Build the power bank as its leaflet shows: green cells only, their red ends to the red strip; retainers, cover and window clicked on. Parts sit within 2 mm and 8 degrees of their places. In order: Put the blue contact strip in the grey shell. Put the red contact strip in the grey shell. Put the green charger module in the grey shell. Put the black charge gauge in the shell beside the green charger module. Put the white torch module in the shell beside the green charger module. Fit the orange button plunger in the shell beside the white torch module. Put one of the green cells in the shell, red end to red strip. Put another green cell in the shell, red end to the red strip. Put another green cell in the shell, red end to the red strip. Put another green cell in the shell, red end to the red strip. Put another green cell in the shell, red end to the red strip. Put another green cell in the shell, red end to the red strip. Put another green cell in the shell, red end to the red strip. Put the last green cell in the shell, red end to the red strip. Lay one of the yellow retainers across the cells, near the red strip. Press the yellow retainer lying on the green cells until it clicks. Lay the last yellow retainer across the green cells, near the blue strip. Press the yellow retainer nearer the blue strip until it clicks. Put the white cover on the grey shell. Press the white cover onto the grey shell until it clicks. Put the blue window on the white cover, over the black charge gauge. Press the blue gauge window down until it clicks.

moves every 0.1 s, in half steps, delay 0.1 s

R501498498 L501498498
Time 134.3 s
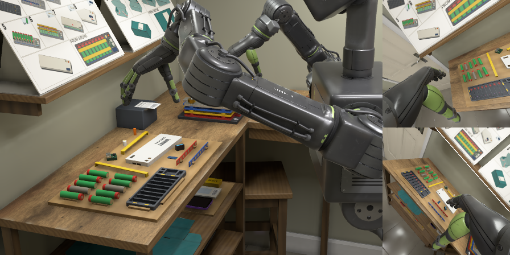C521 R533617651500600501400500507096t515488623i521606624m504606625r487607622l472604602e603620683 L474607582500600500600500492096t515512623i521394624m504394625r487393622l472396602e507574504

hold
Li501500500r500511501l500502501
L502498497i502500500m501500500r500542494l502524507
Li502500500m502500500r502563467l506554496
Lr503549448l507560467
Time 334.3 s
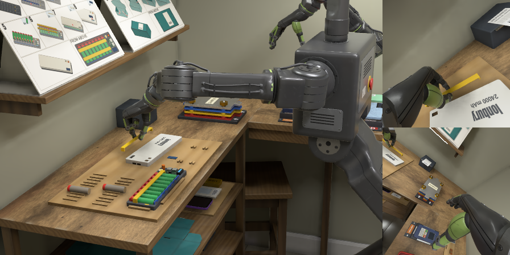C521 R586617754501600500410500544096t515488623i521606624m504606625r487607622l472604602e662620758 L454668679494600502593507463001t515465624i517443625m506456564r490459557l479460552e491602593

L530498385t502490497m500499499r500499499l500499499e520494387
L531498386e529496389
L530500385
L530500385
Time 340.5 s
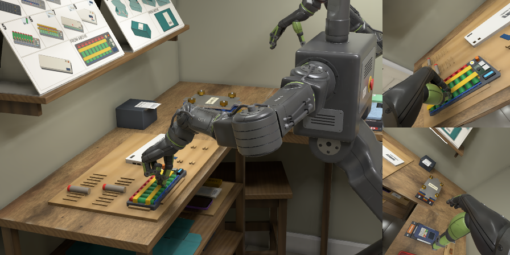C521 R586617754500600500410500544096t515488623i521606624m504606625r487607622l472604602e662620758 L474672603499600500593501463000t514461625i517450625m507456570r490460563l479461557e530610525

L501526498t503481494i503515494m500500499r500499499l501499499
L501526498i503516493m500500497r500500497l501499497
Lt503481494m500500497r500500497
Lm500500497r500500497l500500498
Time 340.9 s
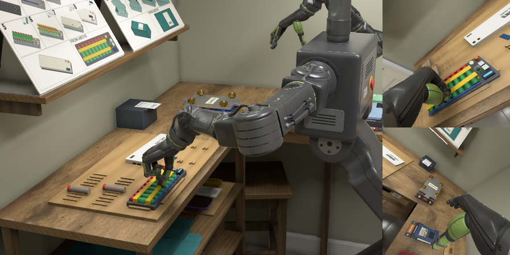C521 R586617754500600500410500544096t515488623i521606624m504606625r487607622l472604602e662620758 L474673603498600500593502463000t513460625i517450625m507456571r490459563l479460557e530610525

Lm500500497r500500497l500500498
hold
L501518496m500500497r500499497l500499498
L501502496
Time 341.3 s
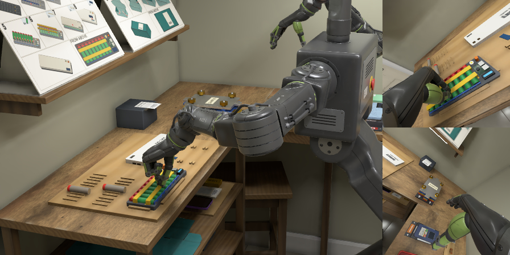C521 R586617754500600500410500544096t515488623i521606624m504606625r487607622l472604602e662620758 L474673603498600500593502463000t513459625i517449625m507456567r491460559l479460554e530610525

L500490497i503517493m500500497l500499498
L501482498m500499498r499499498
L501482498t503487495i502513495m500499498l500499499
Lt503488496i501511496m500499500r499499500
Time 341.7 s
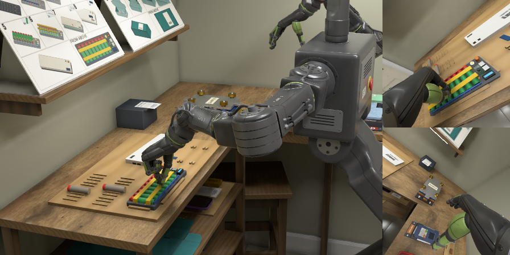C521 R586617754501600500410500544096t515488623i521606624m504606625r487607622l472604602e662620758 L474671603499600500593501463000t514458625i518449626m507456564r490458557l478459552e531610525

Lm500500501l500500501
hold
Lt502490497i501509497r500500501
L499500502t502491497i501507498m500500501
Lt501501500i500494501m499502509r500500501
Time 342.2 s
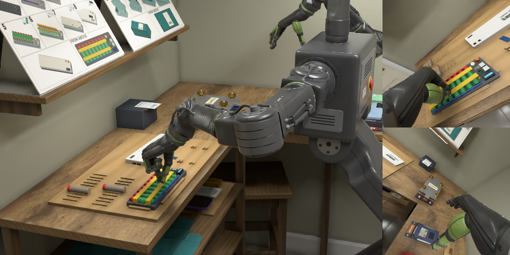C521 R586617754500600500410500544096t515488623i521606624m504606625r487607622l472604602e662620758 L474670603499600500593501463000t514459625i517449625m507455564r490458557l478458552e531610525

Lt500521503i500472504m498496534r500500502l501501501
Lt498538502i503453501m499473553r500500503l501502503
Lt501544498i505453497m504440547r500500504l500500503
Lt502530496i504475496m502450524r500502506l500501504
